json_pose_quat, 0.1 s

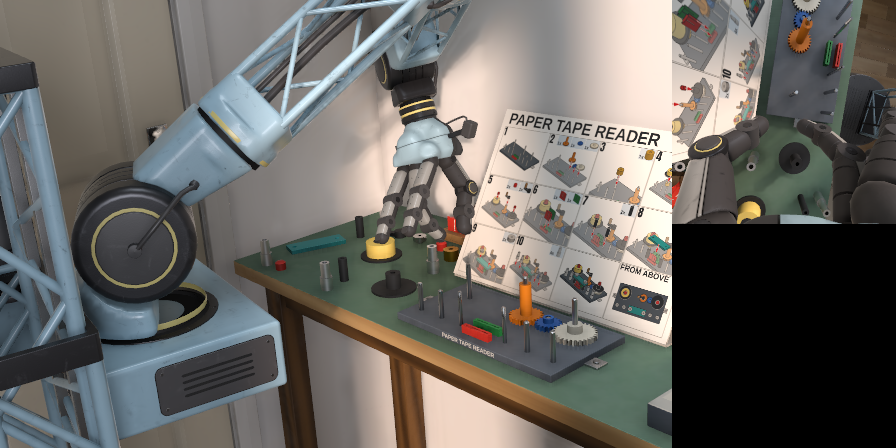R 618 192 119, 0 -37 -93, -96 -26 10, 37, tips 0 -33 176, 30 124 158, 0 28 178, -30 124 158. Base. Camera -196 -1006 621, 43 85 -32, 87 -48 -9
{"arm": {"position": [0.618, 0.192, 0.119], "rotation": [0.153, 0.784, -0.591, 0.114], "gripper": 0.037, "thumb": [0.000, -0.033, 0.176], "index": [0.030, 0.124, 0.158], "middle": [0.000, 0.028, 0.178], "ring": [-0.030, 0.124, 0.158]}, "base": [0.000, 0.000, 0.000]}

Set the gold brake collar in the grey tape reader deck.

{"arm": {"position": [0.625, 0.214, 0.117], "rotation": [0.158, 0.803, -0.558, 0.136], "gripper": 0.038, "thumb": [0.000, -0.031, 0.176], "index": [0.030, 0.125, 0.157], "middle": [0.000, 0.029, 0.178], "ring": [-0.030, 0.125, 0.157]}}
